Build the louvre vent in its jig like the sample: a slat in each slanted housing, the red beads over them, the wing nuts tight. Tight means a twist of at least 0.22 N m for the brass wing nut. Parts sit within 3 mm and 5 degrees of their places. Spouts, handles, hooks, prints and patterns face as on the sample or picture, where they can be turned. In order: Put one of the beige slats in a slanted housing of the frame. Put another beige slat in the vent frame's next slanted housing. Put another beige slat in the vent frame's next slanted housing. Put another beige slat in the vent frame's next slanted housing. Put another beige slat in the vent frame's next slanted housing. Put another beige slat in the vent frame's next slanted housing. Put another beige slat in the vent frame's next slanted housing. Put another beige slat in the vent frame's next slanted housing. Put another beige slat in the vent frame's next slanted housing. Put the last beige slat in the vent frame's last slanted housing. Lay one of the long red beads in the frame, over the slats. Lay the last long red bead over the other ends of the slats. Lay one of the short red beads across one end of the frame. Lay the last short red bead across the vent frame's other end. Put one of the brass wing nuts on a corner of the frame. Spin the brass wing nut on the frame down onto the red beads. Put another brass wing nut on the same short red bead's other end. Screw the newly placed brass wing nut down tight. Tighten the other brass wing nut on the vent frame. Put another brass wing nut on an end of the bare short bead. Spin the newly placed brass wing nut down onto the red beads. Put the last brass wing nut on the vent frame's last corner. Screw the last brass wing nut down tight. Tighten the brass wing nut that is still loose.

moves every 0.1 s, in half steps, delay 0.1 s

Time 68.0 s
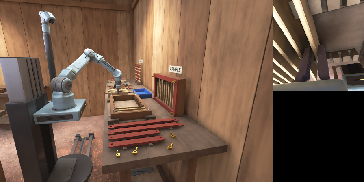C513 R451587581499600500523500403013e386489567

hold
R500496500
R500484500
R500468500
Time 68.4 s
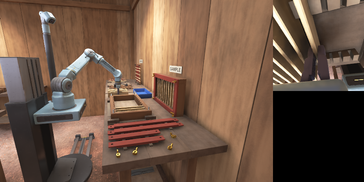C513 R451586581499600500523500403006e386488566

R500442500
R500418500e473466482
R504408488502500499500e472464480
R509416471504500501500
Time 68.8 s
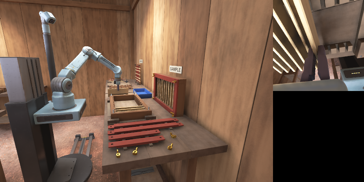C513 R451575581500600500523500403006e383483563

R519446438510500503500
R528480410514500504500
R533498398516502505500
R532502396518502504500
